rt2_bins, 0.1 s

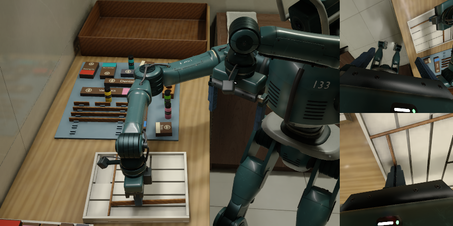R 563 -235 46, -3 4 -100, -79 -61 0, 4. L 414 -44 348, 0 0 -100, 0 -100 0, 110. Base. Camera 1110 297 956, -62 -48 -62, -61 80 0

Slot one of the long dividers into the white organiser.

0 128 128 126 128 128 128 255 128 128 128 128 128 128 0 128 128 128
